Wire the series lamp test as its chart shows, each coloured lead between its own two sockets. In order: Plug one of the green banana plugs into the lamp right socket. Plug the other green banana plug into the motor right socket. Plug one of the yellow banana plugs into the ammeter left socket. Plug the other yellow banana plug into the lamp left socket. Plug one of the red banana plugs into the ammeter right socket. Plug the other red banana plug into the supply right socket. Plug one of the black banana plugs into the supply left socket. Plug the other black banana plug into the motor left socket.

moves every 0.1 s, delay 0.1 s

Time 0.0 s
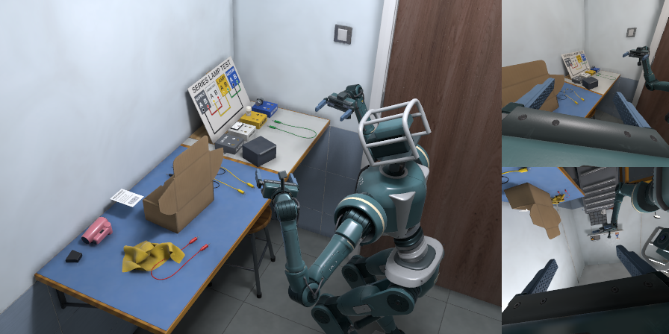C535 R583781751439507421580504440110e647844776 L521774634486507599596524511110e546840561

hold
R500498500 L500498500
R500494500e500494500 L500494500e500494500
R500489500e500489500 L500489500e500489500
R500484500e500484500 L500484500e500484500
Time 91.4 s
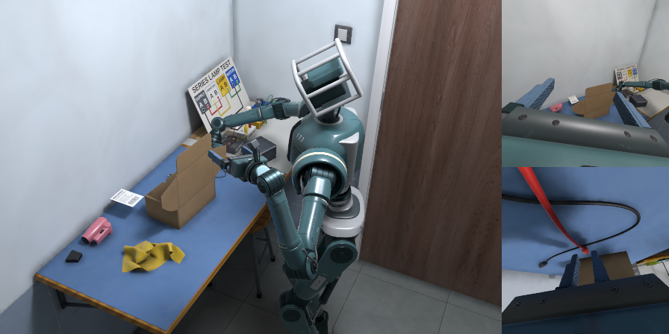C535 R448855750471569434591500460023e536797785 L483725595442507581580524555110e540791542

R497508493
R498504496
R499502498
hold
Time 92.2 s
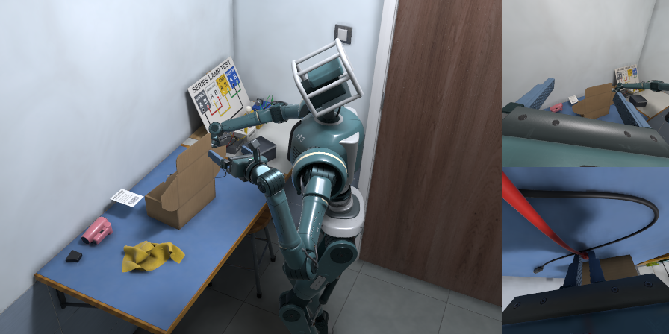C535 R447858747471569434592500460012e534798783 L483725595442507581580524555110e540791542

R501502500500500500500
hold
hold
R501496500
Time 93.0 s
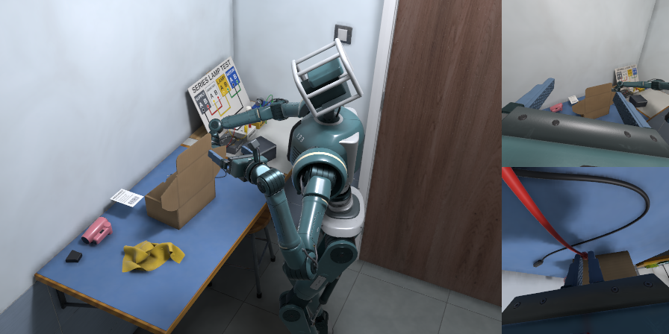C535 R448849749474575440592502462011e535793786 L483725595442507581580524555110e540791542

R512474520516495497500e505472515
R516478526517495497500
R519481529518495496500
R520484531518495496500
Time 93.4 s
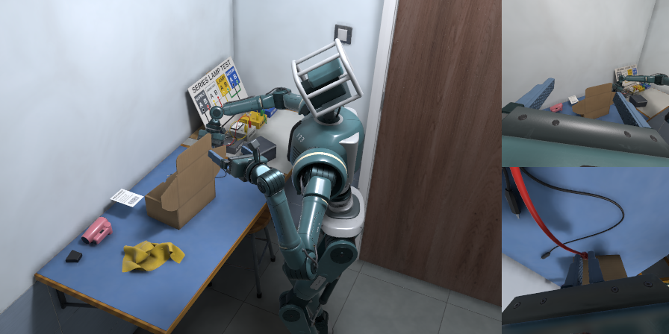C535 R455840760481590460595507470011e539783792 L483725595442507581580524555110e539791542

R520486532518495496500
R521488533518495497500
R521489533518495497500
R522489534518495496500
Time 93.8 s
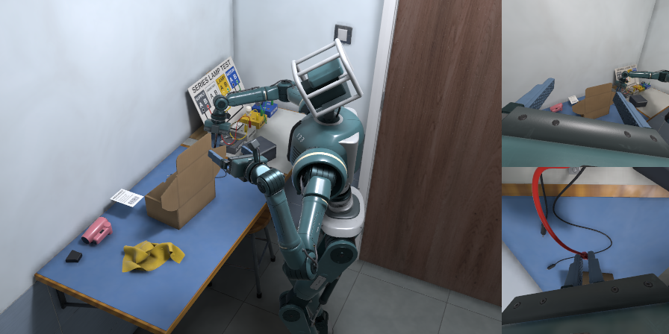C535 R463835772487597481597509478011e544776796 L483725595442507581580524555110e539791542

R522490534518495496500
R521492534518495496500
R521493534518495497500
R522494535518495497500
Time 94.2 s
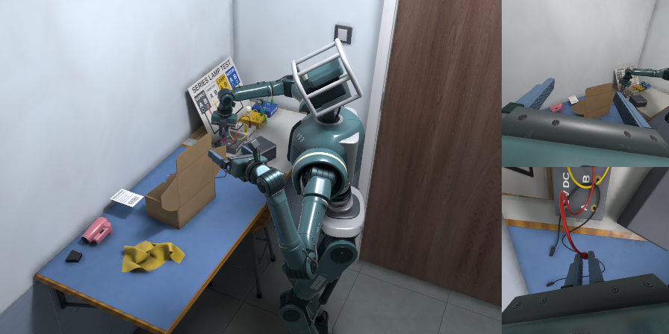C535 R473831789492599510599509489011e550773799 L483725595442507581580524555110e540791542

R522495535518495496500
R521497535518495496500
R521501535519495496500
R520508532519495497500e513496503
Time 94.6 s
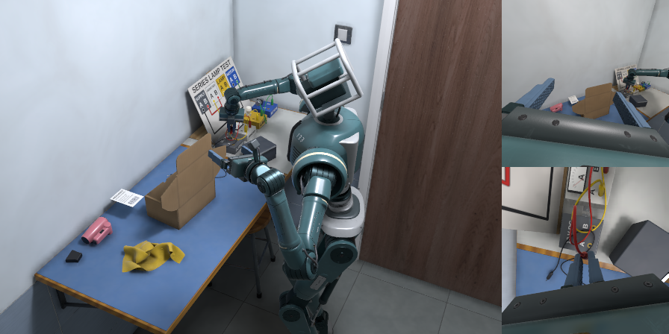C535 R482831804496593536600505498011e556771801 L483725595442507581580524555110e540791542

R517515528518495497500e510498502
R510518518516495497500
R504519508514496497500
R500514502510497498500
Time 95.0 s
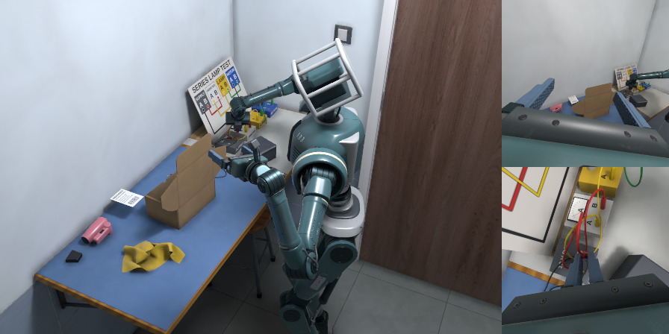C535 R486838810497584554600501504011e557772801 L483725595442507581580524555110e540791542

R500508501506499499500
R500504500
hold
hold
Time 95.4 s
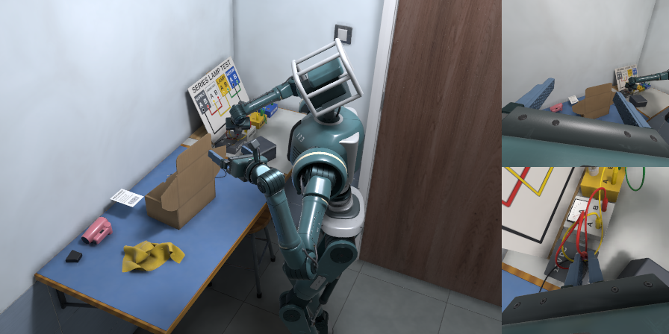C535 R486840810497581558600500505011e556773801 L483725595442507581580524555110e540791542

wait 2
R500498494
R501498488
R501501485
R502505488
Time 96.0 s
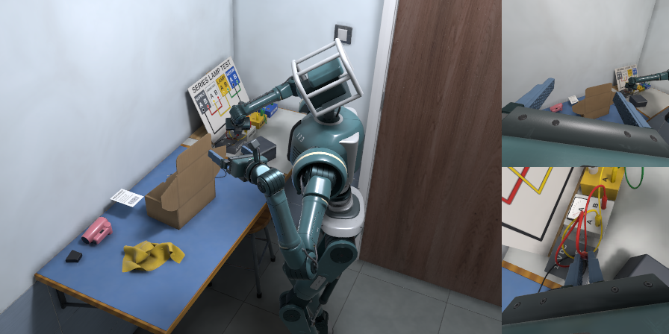C535 R486840806497581558600500505011e555773800 L483725595442507581580524555110e540791542

R501507493
R501508497
R500506501
R499503504
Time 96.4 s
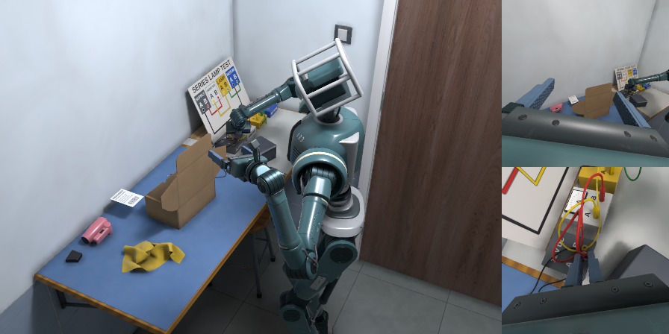C535 R487842804497581558600500505011e554775800 L483725595442507581580524555110e540791542

R497501510
R495500515
R495500519
R495500520
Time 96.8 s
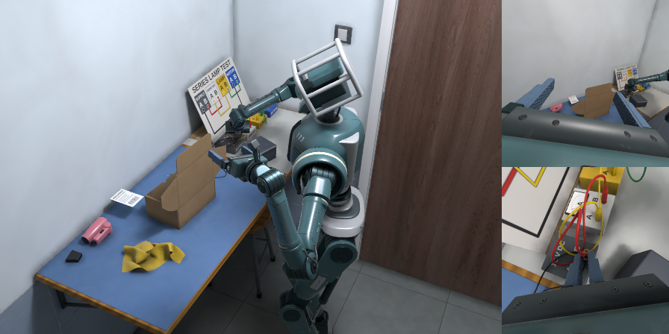C535 R485843809497581558600500505011e554774800 L483725595442507581580524555110e540791542

R496500519
R496500516
R498500510
R499499503
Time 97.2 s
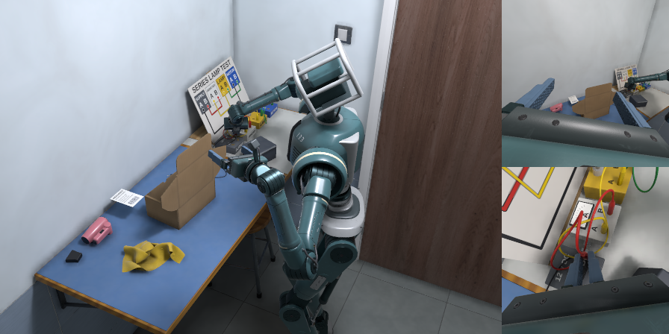C535 R483843817497581558600500505011e554774800 L483725595442507581580524555110e540791542

R501498495
R503497489
R505494486
R505492486
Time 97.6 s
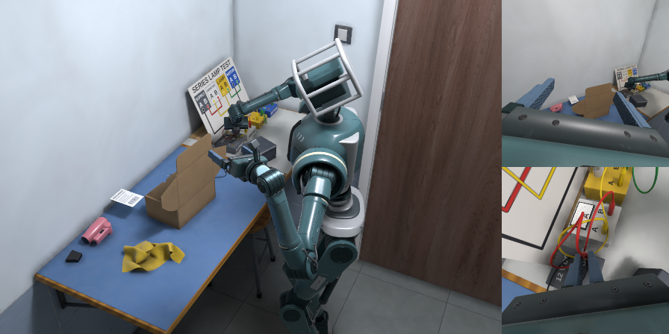C535 R484842814497581558600500505011e555774800 L483725595442507581580524555110e540791542

R504494490
R502498495
R501500499
hold
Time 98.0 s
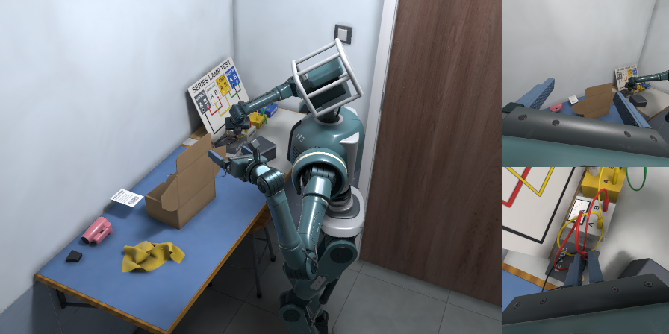C535 R486840811497581558600500505011e556774800 L483725595442507581580524555110e540791542

hold
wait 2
R500503500
R501506500
R501507500
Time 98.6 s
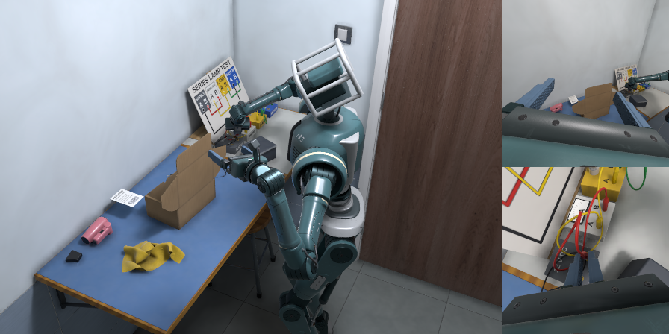C535 R486841811497581558600500505011e556774800 L483725595442507581580524555110e540791542

R500506500
R500506500
R500506500
R500508500e496500499
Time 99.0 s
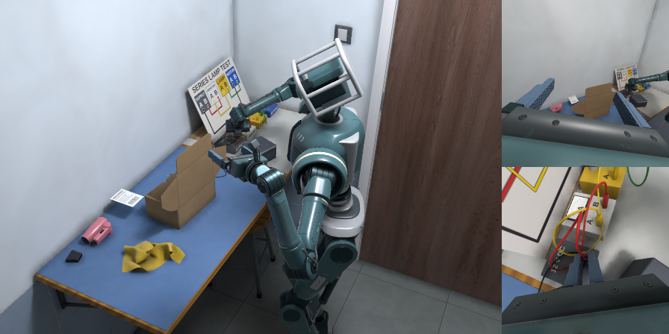C535 R486844811497581558600500505011e555775800 L483725595442507581580524555110e540791542

R500510499e496500499
R500513499499500500500
R500516499497500500500
R500517498495499500500
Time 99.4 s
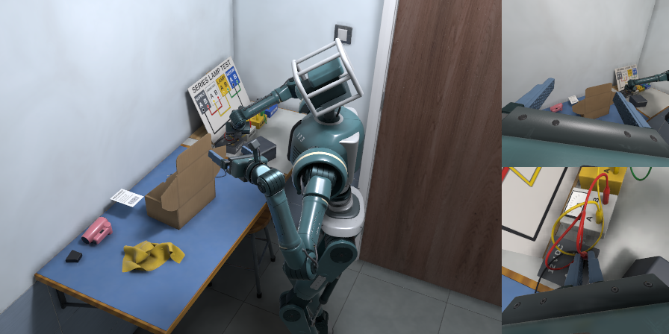C535 R486847811497581558600500505011e554775800 L484725595442507581580524555110e539791542

R500519498494499499500
hold
R501515498
R501507499499499499500
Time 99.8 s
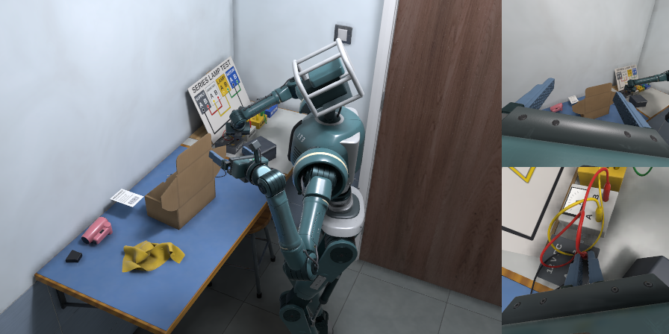C535 R486848811497582557600501505011e554775800 L484725595442507581580524555110e539791542

R500499500502499500500
R500497500502499500500
hold
hold
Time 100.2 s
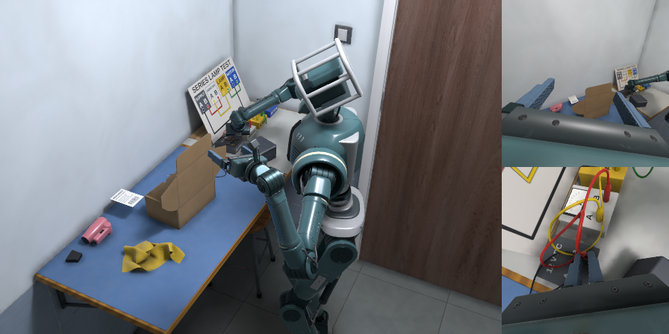C535 R486848810496581558600500506011e554775800 L483725595442507581580524555110e540791542

hold
R500497500501500500516
hold
hold
hold
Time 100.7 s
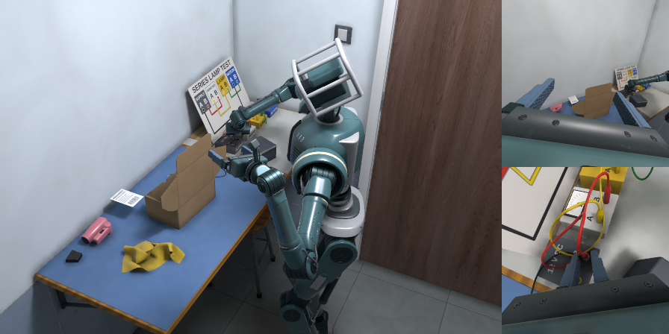C535 R486847811496581559600500506027e554775800 L483725595442507581580524555110e539791542

R500500500
R501496497
R501490492499501500500
R501484487496503502500
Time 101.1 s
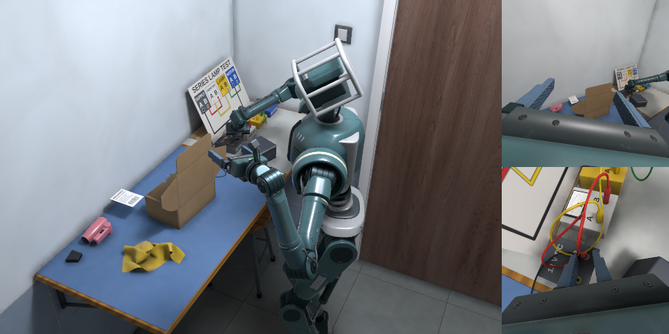C535 R486845810497581559600500506027e554775800 L483725595442507581580524555110e540791542

R500481484493504503500
R500480482489506504500
R499482482486507506500
R493487485485508507500
